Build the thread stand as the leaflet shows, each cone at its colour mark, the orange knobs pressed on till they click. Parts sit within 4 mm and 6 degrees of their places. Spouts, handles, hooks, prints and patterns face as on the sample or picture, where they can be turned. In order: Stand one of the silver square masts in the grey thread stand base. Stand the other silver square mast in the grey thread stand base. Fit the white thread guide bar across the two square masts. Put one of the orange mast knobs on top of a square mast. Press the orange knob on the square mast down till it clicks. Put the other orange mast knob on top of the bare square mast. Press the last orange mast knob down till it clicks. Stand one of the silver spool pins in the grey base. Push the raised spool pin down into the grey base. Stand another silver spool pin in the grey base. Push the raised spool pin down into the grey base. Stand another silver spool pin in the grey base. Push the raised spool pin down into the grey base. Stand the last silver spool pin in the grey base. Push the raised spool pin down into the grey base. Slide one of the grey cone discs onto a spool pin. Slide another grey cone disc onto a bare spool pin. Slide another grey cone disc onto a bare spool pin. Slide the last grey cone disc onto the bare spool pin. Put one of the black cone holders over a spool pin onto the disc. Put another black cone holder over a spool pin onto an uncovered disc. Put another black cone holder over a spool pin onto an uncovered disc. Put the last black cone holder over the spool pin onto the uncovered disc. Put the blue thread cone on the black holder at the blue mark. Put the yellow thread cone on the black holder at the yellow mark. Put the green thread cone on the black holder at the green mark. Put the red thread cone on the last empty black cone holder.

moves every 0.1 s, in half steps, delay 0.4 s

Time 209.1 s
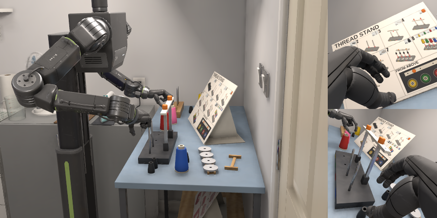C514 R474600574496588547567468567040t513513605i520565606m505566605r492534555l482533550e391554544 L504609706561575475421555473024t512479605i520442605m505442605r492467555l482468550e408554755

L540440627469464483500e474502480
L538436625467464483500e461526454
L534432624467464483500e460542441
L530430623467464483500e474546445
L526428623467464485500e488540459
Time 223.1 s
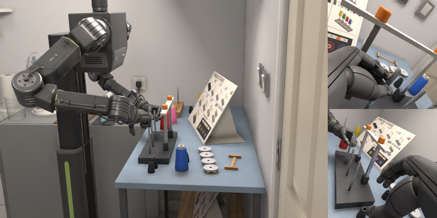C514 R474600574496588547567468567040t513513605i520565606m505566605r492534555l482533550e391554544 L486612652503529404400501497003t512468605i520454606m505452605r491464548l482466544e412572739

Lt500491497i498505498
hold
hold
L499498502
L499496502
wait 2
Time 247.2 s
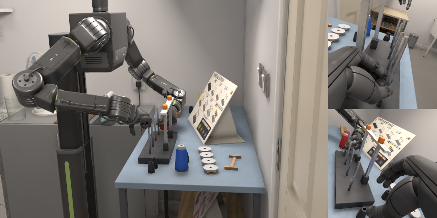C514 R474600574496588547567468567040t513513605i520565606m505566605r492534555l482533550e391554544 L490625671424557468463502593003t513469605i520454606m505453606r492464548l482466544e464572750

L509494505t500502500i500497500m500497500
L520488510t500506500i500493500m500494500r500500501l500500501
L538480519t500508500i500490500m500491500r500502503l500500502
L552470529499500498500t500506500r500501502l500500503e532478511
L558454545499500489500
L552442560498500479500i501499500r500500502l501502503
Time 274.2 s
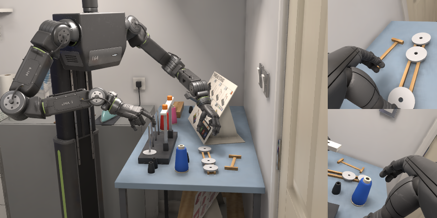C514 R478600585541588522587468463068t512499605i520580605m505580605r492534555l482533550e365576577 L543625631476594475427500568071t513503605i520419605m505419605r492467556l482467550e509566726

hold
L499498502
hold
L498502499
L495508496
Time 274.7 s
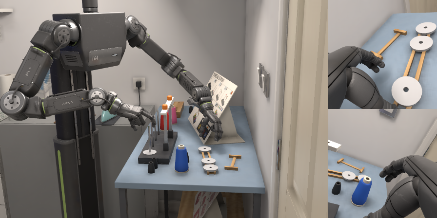C514 R478601585541588522587468463068t512499605i520580605m505580605r492534555l482533550e365576577 L544629633476594475427500569071t513503605i520419605m505419605r492467556l482467550e508566726

L488518490
L483532485
L480540482
L480544482
L480540484501498498500t500496500i500505500m500505500
L485532487
L488522490t500496500i500505500m500505500
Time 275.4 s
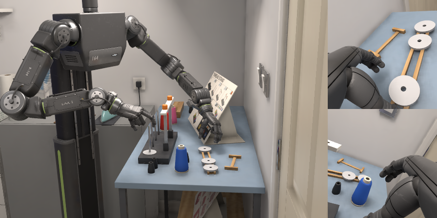C514 R478601585541588522587468463068t512499605i520580605m505580605r492534555l482533550e365576577 L543633631476594475427500569071t513503605i520419605m505419605r492467556l482467550e507569723

L493510496500500500500t500496500i500505500m500505500
L496504499t500496500i500505500m500505500
Li500505500m500505500
Lt500496500i500505500m500505500
Li500505500m500505500
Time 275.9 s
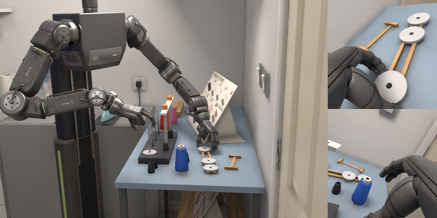C514 R478601585541588522587468463068t512499605i520580605m505580605r492534555l482533550e365576577 L540640628477594475427500568062t513498605i520424605m505424605r492467556l482467550e504573719

Lt500496500i500505500m500505500
Lt500499500i500501500m500501500
Lt500494500i500502500m500502499r500499499l500500499
Lt500490500i500503500m500503499r500500497l501500498
L498496501
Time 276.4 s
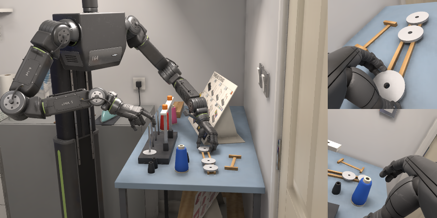C514 R478601585541588522587468463068t512499605i520580605m505580605r492534555l482533550e365576577 L539640628477594475427500568051t513495605i520431605m505431606r492467556l482467550e504573719

L498488501t501490499i499505499m500505499l501500498
L499476502r500500498l500500498
L500456500r500500498
L500434500r500500498l500500498
L498408499
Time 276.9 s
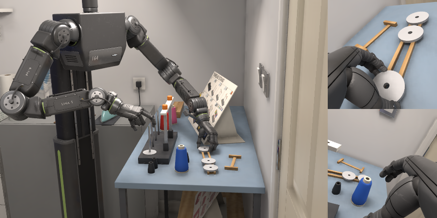C514 R478601585541588522587468463068t512499605i520580605m505580605r492534555l482533550e365576577 L539640628477594475427500568049t513493605i520432605m505431605r492467553l483467548e504573719

L498388501t500491500r500500498l500499498
L498376501
L498372501e532454526
L498370501i500504500r500499498l500499499
L498372501
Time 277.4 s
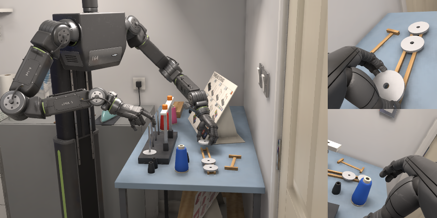C514 R478601585541588522587468463068t512499605i520580605m505580605r492534555l482533550e365576577 L540628628477594475427500568049t513493604i520432605m505432605r492467551l482467545e507569724

L498384501
L498400501
L498426501t501491500r499499499l500499499
L498450501
L498472501
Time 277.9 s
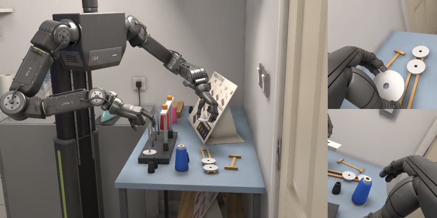C514 R478601585541588522587468463068t512499605i520580605m505580605r492534555l482533550e365576577 L540603628477594475427500568049t513493604i520432605m505432605r492466548l482466543e513560728

hold
hold
hold
L498498501
hold
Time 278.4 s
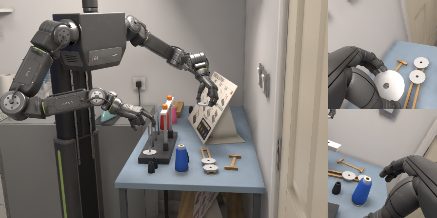C514 R478601585541588522587468463068t512499605i520580605m505580605r492534555l482533550e365576577 L540590628477594475427500568049t513493605i520432605m505432605r491465547l482465542e515557729

hold
L498496501
L495492503500498500500e493512496
L496486505500494500500e485524494
L497480512500490500500e475538493
L503476526500486500500e465544499
L510474546500480500500e454548508
L519476574500472500500e442546523
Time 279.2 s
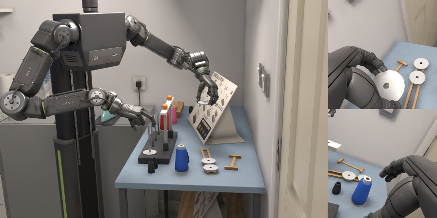C514 R478601585541588522587468463068t512499605i520580605m505580605r492534555l482533550e365576577 L539589628477594475426500568049t513493605i520432605m505432605r491465547l482465542e514558728

L529484606500466500500e430542543
L533492636500460500500e416532562
L534500661500456500500e404522577
L528506678501454498500e392514584
L520508690502454499500e381506583
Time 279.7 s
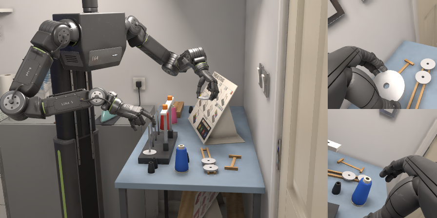C514 R478601585541588522587468463068t512499605i520580605m505580605r492534555l482533550e365576577 L542584636480594471418500558049t513493605i520432605m505432605r491465547l482465542e504567732

L510508698502454499500e373500577
L497504705502456499500e364492570
L484500709502456501500
L473490710502458501500
L464480706504460501500e368470540
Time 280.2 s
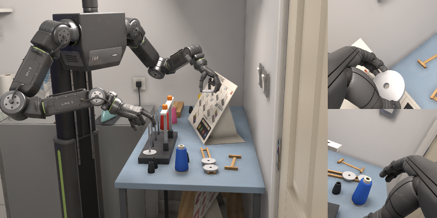C514 R478600585541588522587468463068t512499605i520580605m505580605r492534555l482533550e365576577 L548585673491593465404500527049t513493605i520432605m505432605r491465547l482465542e482570748

L455470693504464499500e378462535
L452464675502468499500e393458528
L452460653502474499500e409458521
L455458626502478501500e427462515
L461462597502482501500e445466512
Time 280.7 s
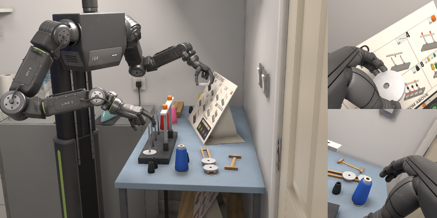C514 R478600585541588522587468463068t512499605i520580605m505580605r492534555l482533550e365576577 L545583711500593464400500501049t513493605i520432605m505432605r491465547l482465542e454566758

L471470569500488500500e462474508
L483480541
hold
L496496505500498500500
hold
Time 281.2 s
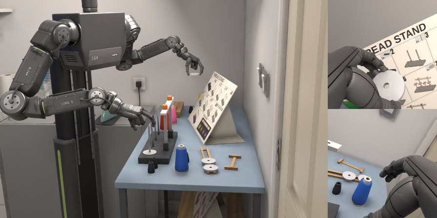C514 R478600585542588522587468463068t512499605i520580605m505580605r492534555l482533550e365576577 L535575740506594465401500483049t513493605i520432605m505432605r491465547l482465542e439559761

hold
hold
hold
hold
hold
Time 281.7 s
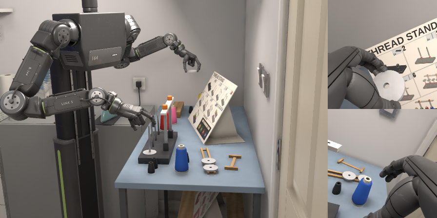C514 R478600585541588522587468463068t512499605i520580605m505580605r492534555l482533550e365576577 L535574743507594465402500482049t513493605i520432605m505432605r491465547l482465542e438558761

L499500498
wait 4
B500497501
B501492503
B502485505
B503478507
B503471510
B504465512
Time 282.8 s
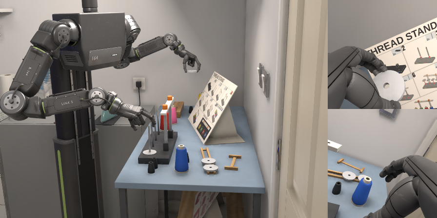C514 R478600585541588522588468464068t512499605i520580605m505580605r492534555l482533550e364576576 L534575742507594465402500482049t513493605i520432605m505432605r491465547l482465542e437558760

B504459514
B505454516
B506449518
B507445519
B507441520
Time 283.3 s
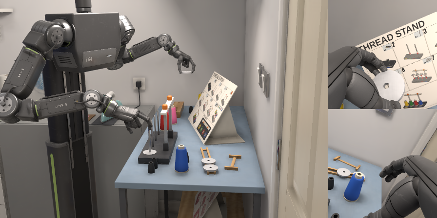C514 R473600574541588523589468467068t512499605i520580605m505580605r492534555l482533550e360576559 L524574733508594466402500478049t513493605i520432605m505432605r491465547l482465542e425558746

B508437521
Lt500491500i498505500r500499500 B508434523
B508432524
B508430524
B509430524
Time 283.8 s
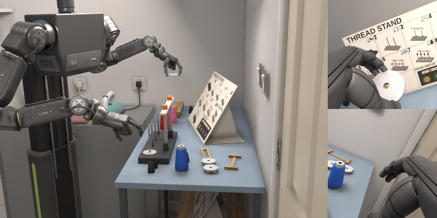C514 R466600552539588526591468473068t512499605i520580605m505580605r492534555l482533550e354576528 L505574715510594466404500471049t513493605i520432605m505432605r491465547l482465542e405558720

B509430524
B509430524
B509431524
B508433523
B508436522
